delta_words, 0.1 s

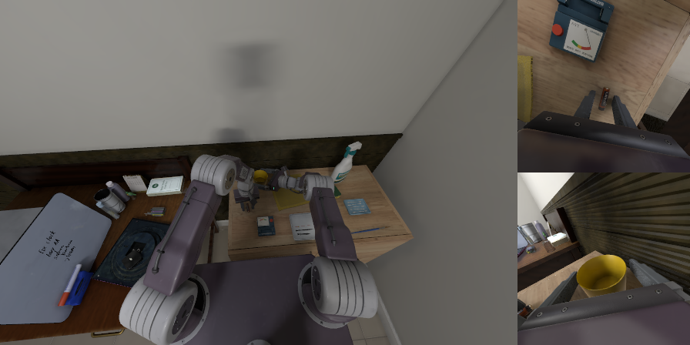R -5 765 615, -84 32 44, 47 0 88, 110. L -56 788 437, 1 100 0, -97 1 -22, 38. Camera 802, 0 76 65, 100 0 0

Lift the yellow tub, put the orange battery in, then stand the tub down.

R right 0 close 31 L left 1 close 38
